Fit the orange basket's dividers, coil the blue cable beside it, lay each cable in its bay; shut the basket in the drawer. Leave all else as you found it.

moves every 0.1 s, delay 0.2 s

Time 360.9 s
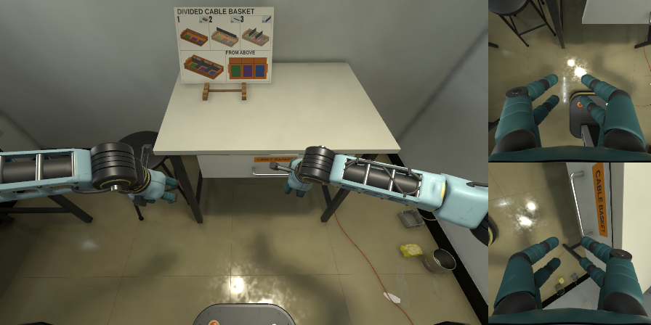C552 R539637340501590543529459586030t519477631i519523631m481524631r481477631e606574278 L441627323501595531600499500032t519524631i519476631m481476631r481524631e379548270 E500552

R534470460493514505500
R532472462493513505500
R527477469494510504500
R519484477495507503500
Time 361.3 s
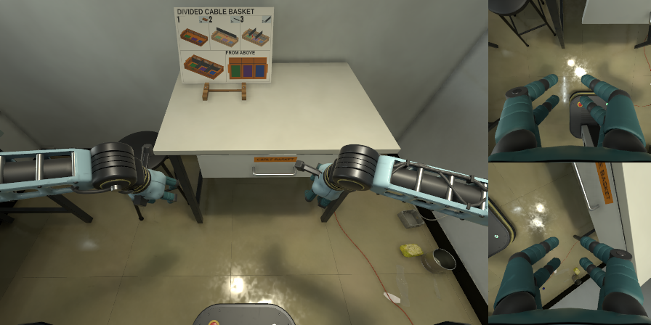C552 R551627326501593536546468583030t519477631i519523631m481524631r481477631e617566265 L441627323501595531600499500032t519524631i519476631m481476631r481524631e379548270 E500552

R510492487497504502500
R504497495
R501499499499501500500
hold
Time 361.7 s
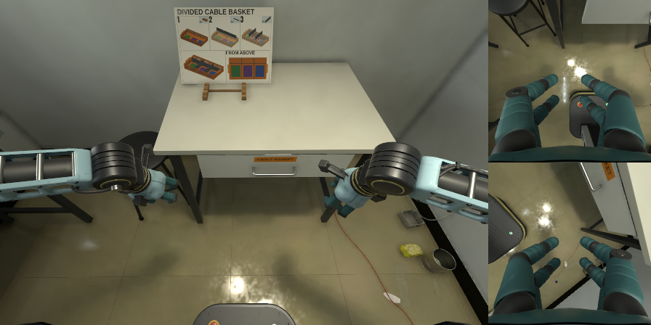C552 R558622318500595531554474580030t519477631i519523631m481524631r481477631e620562259 L441626323501595531600499500032t519524631i519476631m481476631r481524631e379548270 E500552

hold
hold
hold
hold
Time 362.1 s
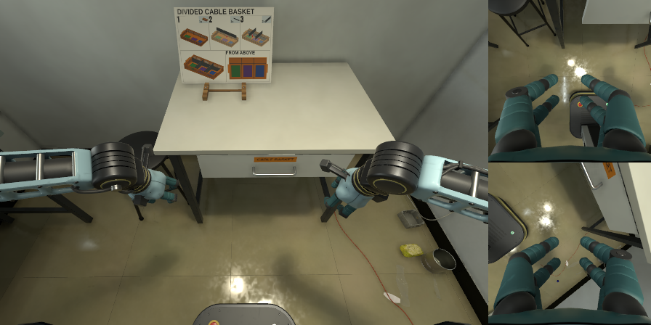C552 R558621319501595531554474580030t519477631i519523631m481524631r481477631e620562259 L441627323501595531600499500032t519524631i519476631m481476631r481524631e379548270 E500552

hold
hold
hold
hold
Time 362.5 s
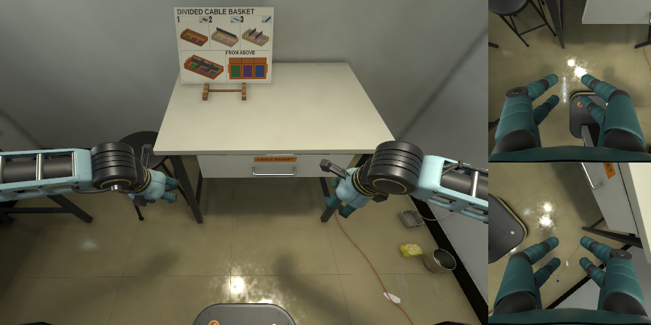C552 R558621319501595531554474580030t519477631i519523631m481524631r481477631e620562259 L441626323501595531600499500032t519524631i519476631m481476631r481524631e379548270 E500552

hold
hold
hold
hold
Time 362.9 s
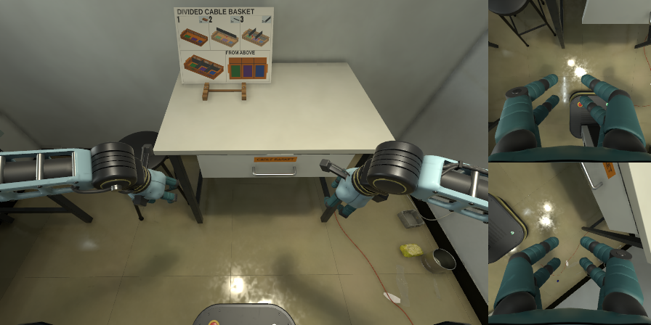C552 R558621319501595531554474580030t519477631i519523631m481524631r481477631e620562259 L441626323501595531600499500032t519524631i519476631m481476631r481524631e379548270 E500552

done
